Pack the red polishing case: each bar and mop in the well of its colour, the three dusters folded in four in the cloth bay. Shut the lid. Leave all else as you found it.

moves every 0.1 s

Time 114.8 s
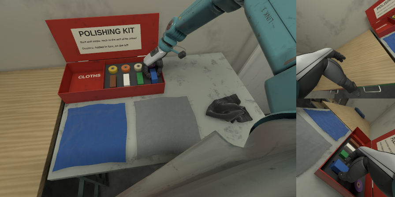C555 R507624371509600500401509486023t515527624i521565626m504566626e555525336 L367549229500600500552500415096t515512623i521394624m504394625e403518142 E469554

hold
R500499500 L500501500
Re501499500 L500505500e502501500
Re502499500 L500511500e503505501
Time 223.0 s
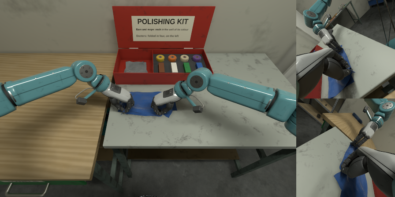C552 R515631332498600500401498512000t515546622i521554624m504556624e595571288 L475627333500600500400500500000t515457622i521444625m505444624e402566287 E500552

R500499501t502509496i500491497 L500499501
R500496502m500498499 L500497502
R500492503500499499500t502509496 L500494502
R500490504t502509496 L500493503501500500500
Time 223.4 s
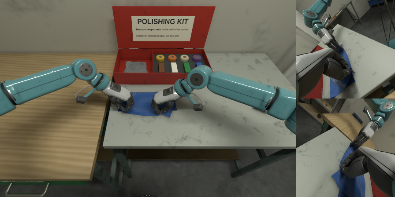C552 R515629333499600500401499511000t515546621i522554624m504555623e595570289 L475625334500600500400500500000t515457622i521444625m505445624e402566287 E500552

R499489505500499499500 L499492503502500500500
R499489505501499499500 L499492504503500500500
R500488505503499499500t500496503i499498501m500499502 L500491504503500500500
R500488505503498500500 L500491504503500500500
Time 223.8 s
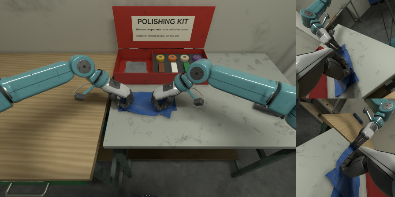C552 R515624335500600502400500509000t515544623i521554626m504554624e594568290 L475622336500600504400500500000t515457622i521444625m505445624e401564287 E500552

R500487506503498500500i500496501m500498502 L500492504503500500500
R500487506504498500500t500500501m500496501 L500492504503500500500
R500488506504499500500t501506498i500494498m500498499 L500492504503500500500
R500493503t502515495i499489496m500496498 L500494503
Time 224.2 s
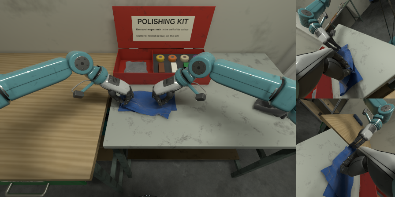C552 R515619337500600507400500507000t515543624i522552626m504551625e595565291 L475618337500600508400500500000t515457622i521444625m505445624e400563287 E500552

R500497501t501513495i499491496
Rt501505499i499496499m500499500
R500500500t501503499m501500500 L500500500
hold
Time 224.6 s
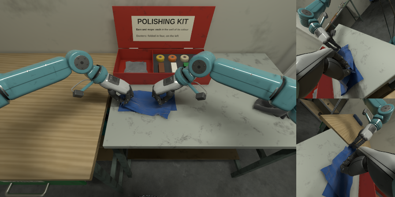C552 R515619337500600507400500507000t514543624i522552626m504552625e595565291 L475618338500600508400500500000t515457622i521444625m505445624e400562287 E500552

Rt501502499i499497499
Ri500497499
Rm499500500
Rt501504499
hold
Rt501504499
Rt501503499i500499499
hold
hold
Rt501503499i500501500
Ri500501500
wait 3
Rt500503498
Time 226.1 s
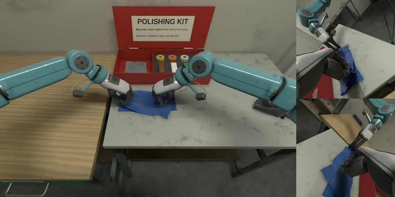C552 R515619337500600507400500507000t514541625i522549625m504552625e595565291 L475618338500600508400500500000t515457622i521444625m505445624e400562287 E500552

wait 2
Rt501504499i500501500m500499500
hold
R500501499
R500501499499501500500t501503499i501503501m501500500
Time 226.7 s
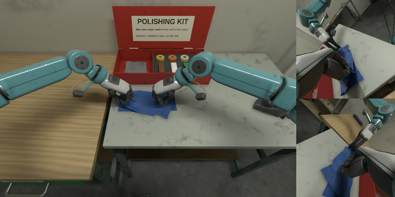C552 R515619337500600507400500507000t513541624i521549625m504551625e595565291 L475618338500600508400500500000t515457622i521444625m505445624e400562287 E500552

R501502498499503500500t501499499i501506501m500503500
R501503497499503500500t501495500i501509501m500505500
R501503497499503500500t501490500i500508500m500509500
R500503497499503501500t501495500i500509500m500504500
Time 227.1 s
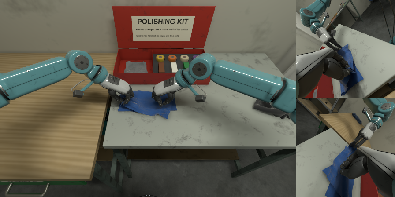C552 R515620336500600506401500511003t514537624i522554627m504556625e596566290 L475618338500600508400500500000t515457622i521444625m505445624e400562288 E500552

R501503496499504501500t500492500i500513500m500507500
R501504496499504500500t500497500i500507499m500503500
R501503497499503500500t500494501i500507500m500507501
R501503497499503500500m500505500
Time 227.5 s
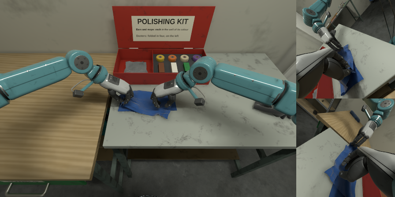C552 R515621335500600504401499516018t514530624i522564626m504562625e597566289 L475618338500600508400500500000t515457622i521444625m505445624e400562288 E500552

R501503497499503500500t501494500i499505500m500507500
R501503497498503500500t501496500
R500503497498503501500t501495500i499505499m500505500
R501504497499503501500i500503500
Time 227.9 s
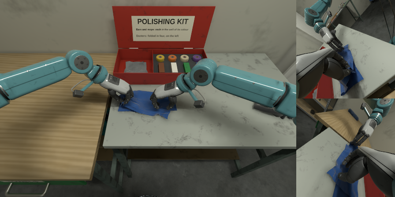C552 R516622333500600502402499521029t515525624i521569625m504569625e598567289 L475618338500600508400500500000t515457622i521444625m505445624e400562287 E500552

R501504497499503500500t500495500i500505500m500505500
R501504497499503500500t500496500i500504500m500504500
R500503497499504500500t500494500i500505500m500506500
R501505497499503500500t500496500m500504500
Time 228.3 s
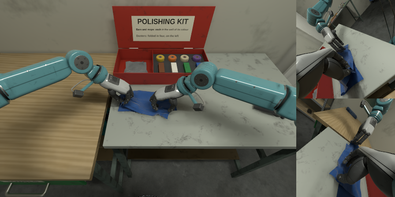C552 R516624332499600501403499525040t515520624i521574625m504575625e599568288 L475618338500600508400500500000t515457622i521444625m505445624e400562287 E500552

R501507497t500497500i500503500
R500509497
R500510497
R500509497
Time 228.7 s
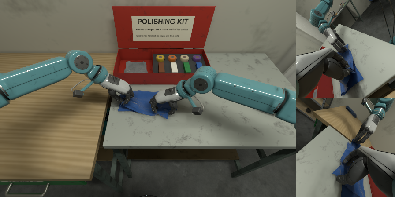C552 R516627331499600500404499526045t515517624i521577625m504577625e599570287 L475618338500600508400500500000t515457622i521444625m505445624e400562287 E500552

R500507498500501500500
hold
R500501500
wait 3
R500501500
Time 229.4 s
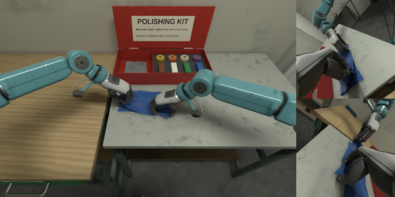C552 R516629330499600500404499527045t515517624i521577625m504577625e599570286 L475618338500600508400500500000t515457622i521444625m505445624e400562287 E500552

R500503500
R500504500
R500504500
R500503500
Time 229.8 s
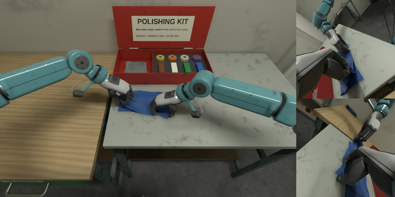C552 R516630330499600500404499527045t515517624i521577625m504577625e599571286 L475618338500600508400500500000t515457622i521444625m505445624e400562287 E500552

R500503500
hold
Rm500501501
R501503500
Rm500502501
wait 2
R501503500500500502500m500503501
